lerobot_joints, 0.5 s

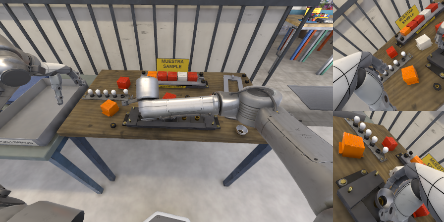R joints 78 12 -81 98 40 -76 79, 574 210 921, 0 -2 -100, 88 47 -1, 45, tips 13 19 134, 26 80 135, 7 79 135, -11 47 60. L joints 8 66 21 135 66 -98 35, 487 468 1068, 0 0 -100, -100 0 0, 104, tips 9 10 133, 25 -112 135, 7 -113 135, -11 -113 131. Torso joints 709. Base. Head 11 46. Camera 134 18 1408, 68 13 -72, 18 -98 0
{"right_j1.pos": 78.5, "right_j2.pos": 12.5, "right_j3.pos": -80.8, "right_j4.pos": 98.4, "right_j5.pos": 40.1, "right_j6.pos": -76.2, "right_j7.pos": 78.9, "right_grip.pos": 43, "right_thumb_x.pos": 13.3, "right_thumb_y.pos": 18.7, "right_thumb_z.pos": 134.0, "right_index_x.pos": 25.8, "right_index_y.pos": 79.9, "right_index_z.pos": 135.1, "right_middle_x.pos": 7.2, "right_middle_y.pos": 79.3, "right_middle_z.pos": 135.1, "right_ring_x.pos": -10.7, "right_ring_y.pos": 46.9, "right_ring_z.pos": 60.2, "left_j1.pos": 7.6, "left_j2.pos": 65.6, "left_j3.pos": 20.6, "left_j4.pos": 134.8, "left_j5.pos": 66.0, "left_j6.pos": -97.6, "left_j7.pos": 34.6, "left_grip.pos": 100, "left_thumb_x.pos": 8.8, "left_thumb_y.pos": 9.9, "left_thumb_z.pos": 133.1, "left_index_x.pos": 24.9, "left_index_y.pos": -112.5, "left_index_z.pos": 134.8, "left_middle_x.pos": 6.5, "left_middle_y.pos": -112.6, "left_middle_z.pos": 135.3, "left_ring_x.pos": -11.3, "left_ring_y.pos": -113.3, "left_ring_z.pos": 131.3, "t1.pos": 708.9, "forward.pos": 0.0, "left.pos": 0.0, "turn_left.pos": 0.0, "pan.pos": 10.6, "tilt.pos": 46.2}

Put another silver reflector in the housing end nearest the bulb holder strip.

{"right_j1.pos": 77.6, "right_j2.pos": 12.2, "right_j3.pos": -81.5, "right_j4.pos": 97.8, "right_j5.pos": 39.1, "right_j6.pos": -75.5, "right_j7.pos": 78.9, "right_grip.pos": 29, "right_thumb_x.pos": 14.2, "right_thumb_y.pos": 29.9, "right_thumb_z.pos": 132.4, "right_index_x.pos": 25.5, "right_index_y.pos": 74.9, "right_index_z.pos": 134.2, "right_middle_x.pos": 7.1, "right_middle_y.pos": 73.5, "right_middle_z.pos": 133.4, "right_ring_x.pos": -10.7, "right_ring_y.pos": 46.2, "right_ring_z.pos": 60.6, "left_j1.pos": 7.6, "left_j2.pos": 65.6, "left_j3.pos": 20.6, "left_j4.pos": 134.8, "left_j5.pos": 66.0, "left_j6.pos": -97.6, "left_j7.pos": 34.6, "left_grip.pos": 100, "left_thumb_x.pos": 8.8, "left_thumb_y.pos": 9.9, "left_thumb_z.pos": 133.1, "left_index_x.pos": 24.9, "left_index_y.pos": -112.5, "left_index_z.pos": 134.8, "left_middle_x.pos": 6.5, "left_middle_y.pos": -112.6, "left_middle_z.pos": 135.3, "left_ring_x.pos": -11.3, "left_ring_y.pos": -113.3, "left_ring_z.pos": 131.3, "t1.pos": 708.9, "forward.pos": 0.1, "left.pos": 0.0, "turn_left.pos": 0.0, "pan.pos": 10.6, "tilt.pos": 46.2}
